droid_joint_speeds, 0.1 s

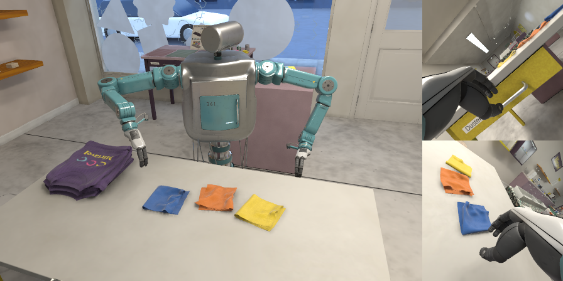R joints 64 83 -61 117 77 -50 12, 471 -351 937, 0 0 -100, 91 41 0, 40, tips 15 19 124, 22 74 125, 4 74 125. L joints 59 79 -122 106 -90 -52 157, 391 352 766, 56 -22 -80, -75 28 -60, 25, tips 15 -28 123, 21 -67 125, 4 -69 125. Torso joints 277. Base. Camera 1570 -64 1618, -88 1 -48, 3 100 -4

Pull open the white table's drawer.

[0.00, 0.00, 0.00, 0.00, 0.00, 0.00, 0.00, 0.58, 0.000, 0.000, 0.000, 0.000, 0.000, 0.000, 0.000, 0.000, 0.000, -0.05, -0.24, 0.05, -0.25, 0.03, -0.09, 0.05, 0.74, 0.000, 0.000, 0.000, 0.000, 0.000, 0.000, 0.000, 0.009, 0.006, 0.000, 0.000, 0.000, 0.00]
